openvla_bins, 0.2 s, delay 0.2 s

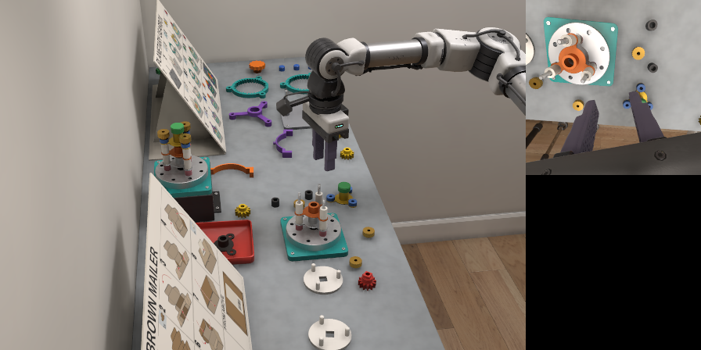R 126 -33 1472, 2 83 55, -41 -50 77, 38. Base. Camera 1740, -3 -83 -55

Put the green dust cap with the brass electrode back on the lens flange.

136 122 137 127 105 113 88 128 128 128
